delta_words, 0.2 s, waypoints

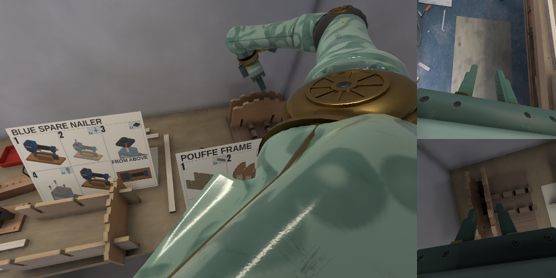R 195 475 641, 49 87 9, 18 0 -98, 36. L -523 552 -237, -58 82 0, 0 0 100, 33. Base. Head -54 52. Camera 724, -1 79 61, 100 2 0

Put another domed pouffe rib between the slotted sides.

R right 7 down 14 away 1 tipaway 0 B500500500
